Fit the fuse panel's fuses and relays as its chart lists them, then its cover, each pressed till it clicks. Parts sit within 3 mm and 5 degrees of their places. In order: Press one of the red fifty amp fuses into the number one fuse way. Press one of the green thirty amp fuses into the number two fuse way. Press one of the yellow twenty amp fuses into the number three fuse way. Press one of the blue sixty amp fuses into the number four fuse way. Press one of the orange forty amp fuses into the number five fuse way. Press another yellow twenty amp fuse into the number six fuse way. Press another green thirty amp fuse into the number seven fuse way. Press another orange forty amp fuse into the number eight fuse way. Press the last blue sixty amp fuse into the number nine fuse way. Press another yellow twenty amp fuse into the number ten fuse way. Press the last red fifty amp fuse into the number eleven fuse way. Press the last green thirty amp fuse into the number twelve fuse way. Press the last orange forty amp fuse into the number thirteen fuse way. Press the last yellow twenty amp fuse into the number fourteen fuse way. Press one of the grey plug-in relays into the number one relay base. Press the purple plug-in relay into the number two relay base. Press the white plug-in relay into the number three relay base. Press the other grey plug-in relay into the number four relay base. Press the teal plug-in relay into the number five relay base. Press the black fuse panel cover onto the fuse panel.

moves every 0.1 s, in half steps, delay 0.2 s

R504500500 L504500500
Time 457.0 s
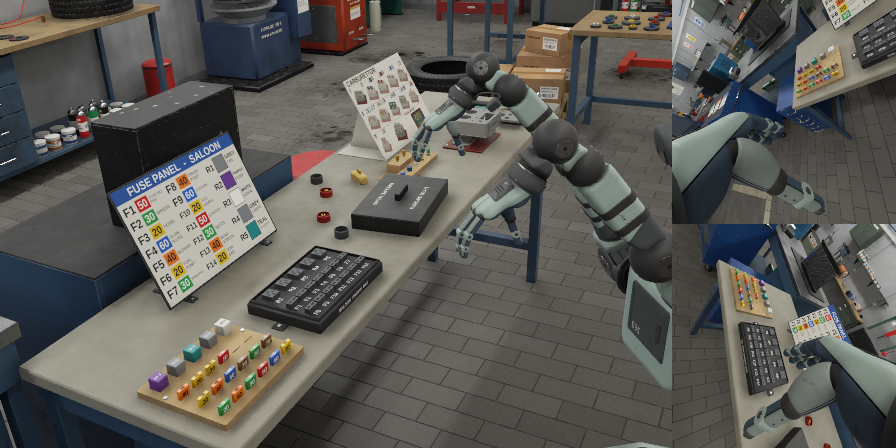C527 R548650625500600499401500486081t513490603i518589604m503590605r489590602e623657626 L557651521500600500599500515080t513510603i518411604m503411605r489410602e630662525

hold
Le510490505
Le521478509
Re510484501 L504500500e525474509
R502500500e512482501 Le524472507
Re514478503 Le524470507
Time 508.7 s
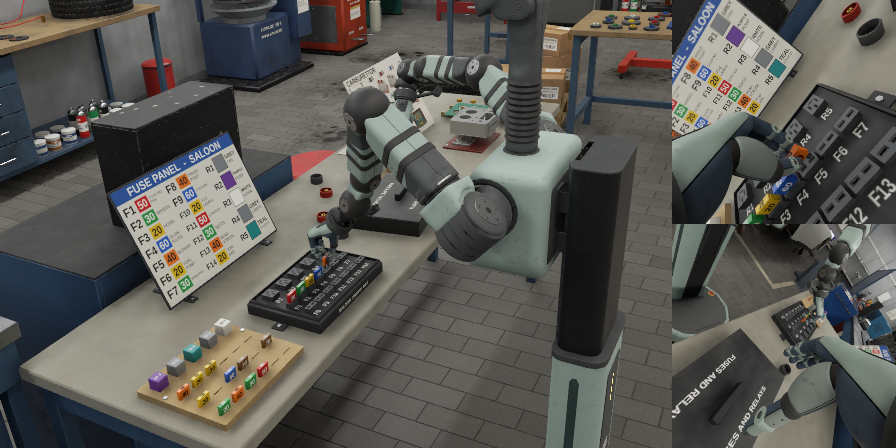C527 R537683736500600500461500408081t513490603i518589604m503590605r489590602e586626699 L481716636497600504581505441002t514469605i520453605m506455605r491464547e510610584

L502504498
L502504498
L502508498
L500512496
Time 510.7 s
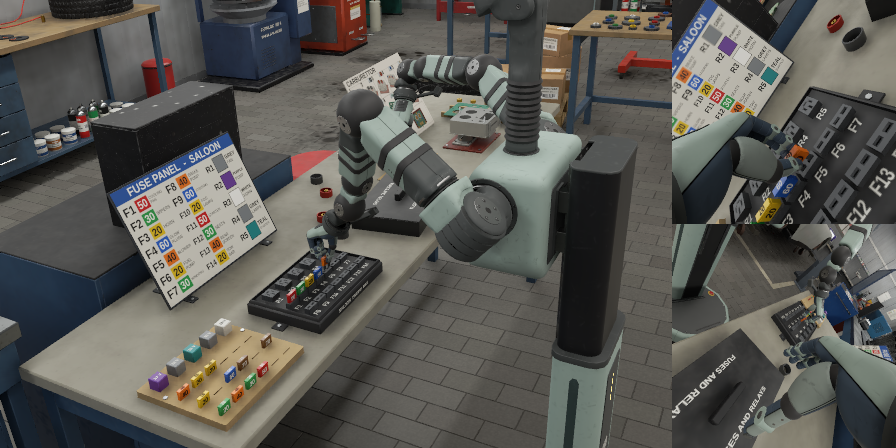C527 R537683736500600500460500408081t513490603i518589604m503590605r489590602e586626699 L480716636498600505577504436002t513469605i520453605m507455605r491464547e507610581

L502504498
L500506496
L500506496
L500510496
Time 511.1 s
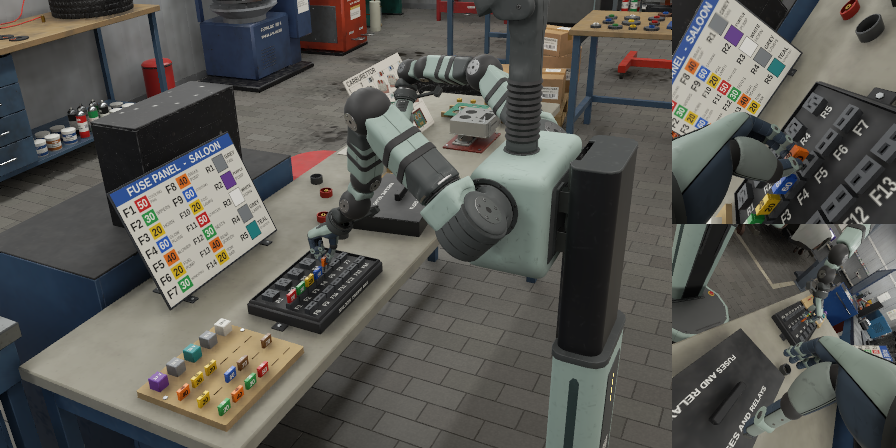C527 R537683736500600500460500408081t513490603i518589604m503590605r489590602e586626699 L480717636495600502582505443002t513469605i520453605m507455605r491464547e510610585

L502514498m498511494
hold
hold
hold
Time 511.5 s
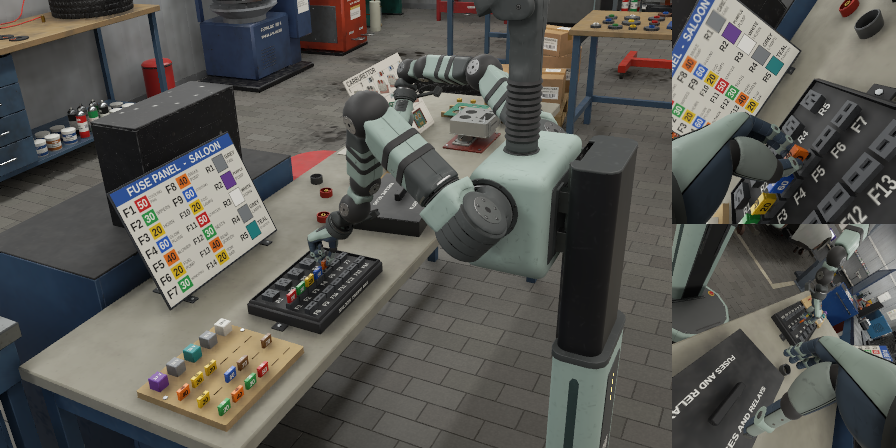C527 R537683736500600500461500408081t513490603i518589604m503590605r489590602e586626699 L480719636495600502582505443002t513469605i520454605m508455605r491464547e510612586

L500512496t499477490i499508497m496513492
L502520496t503463478i497515493m495520486r500500501
L502524496t507453464i495521488m495525481
L502524496m496525481
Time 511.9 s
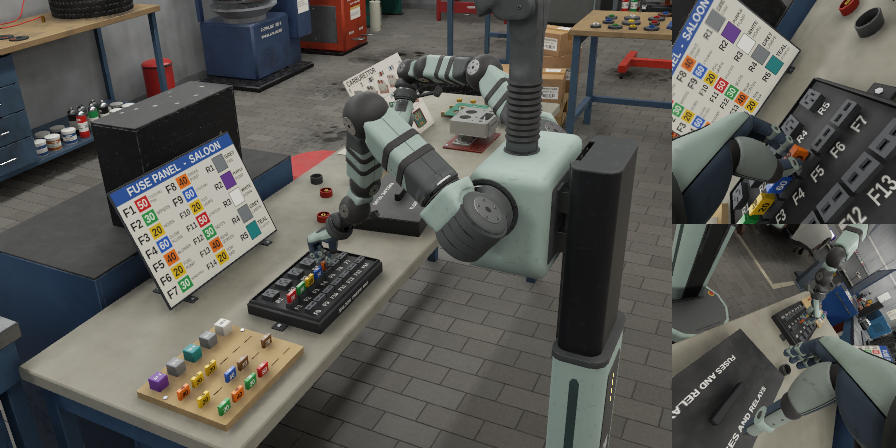C527 R537683736500600500460500408081t513490603i518589604m503590605r489590602e586626699 L480720636495600503582506443002t513469605i520454605m507456605r491464547e509612586

L500518496t509453462i494523486m497523483r500500499
L500518496
hold
hold
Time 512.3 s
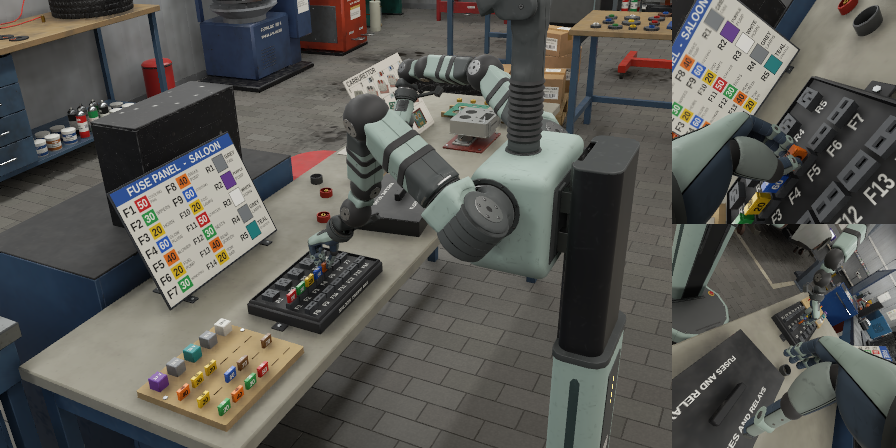C527 R538683736500600500461500408081t513490603i518589604m503590605r489590602e586627699 L480721636495600503582506443000t513468604i520454605m505456604r491464547e509614587

L500508496t503472486i498513494m499513493
L500498496t500500501i501500500m500501500
L500498496t500501500i499500500m500499500
L502494496i498499500
L504474494t499499499i499499500m500499500
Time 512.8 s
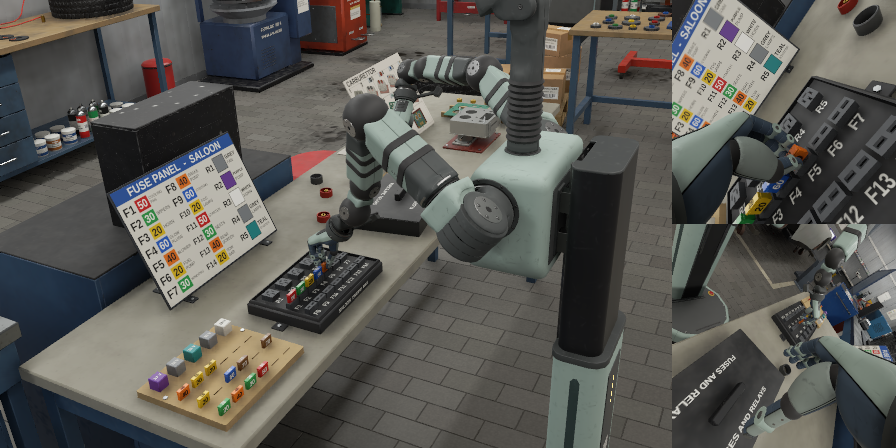C527 R537684736500600500461500408081t513490603i518589604m503590605r489590602e585627699 L480720636495600502582505443002t514470605i522454605m505456605r491464547e509613586

L499454490i499499500m500499500
L480452465t500503499i499495499m500495499r500500501
L460462438500498498500t500507500i500491500m500491500r500501504
L449480421t500506500i500492500
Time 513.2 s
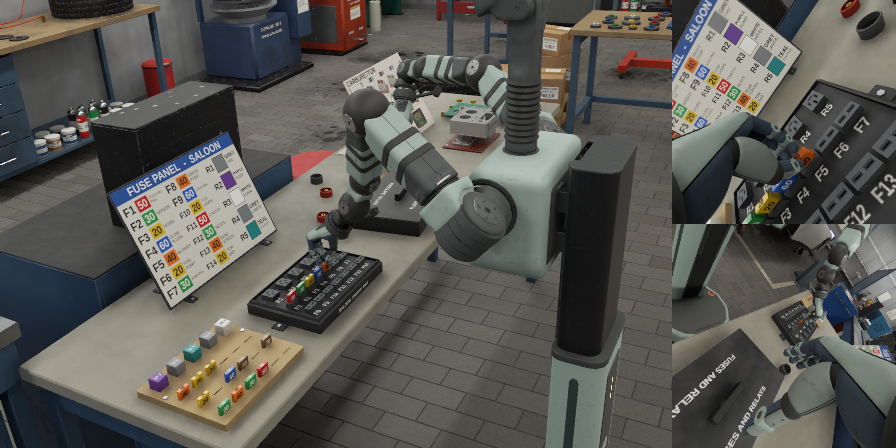C527 R537683736500600500461500408081t513490603i518589604m503590605r489590602e586626699 L480716635495600502582505443006t513471605i520452605m505453605r491464547e510609584

L445494413500498498500i501496501r500501505
L443502409500496500500r500501505
L443502411
L445500411500498498500e465506420
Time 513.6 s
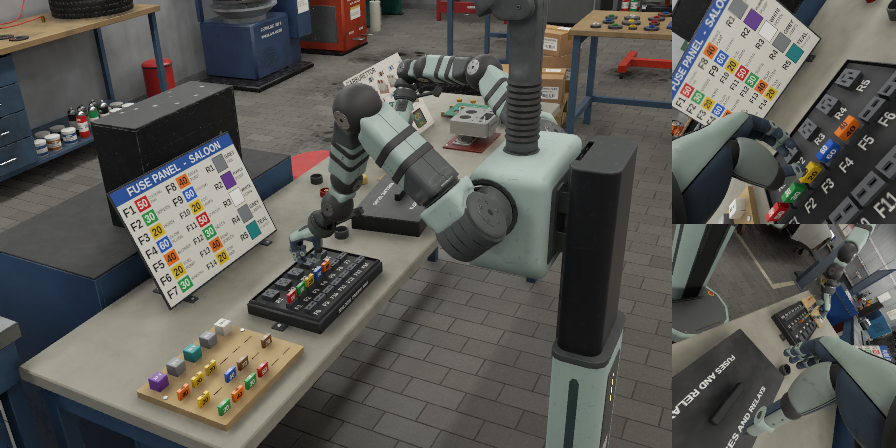C527 R537683736500600500461500408081t513490603i518589604m503590605r489590602e586626699 L470711620496600502583504444020t513477605i520444605m505445605r491465551e504604570

L445500411500498498500r500500501e469510418
L443502409498496498500e475512423
L443502411r500500501e482512429
L443500411500498500500
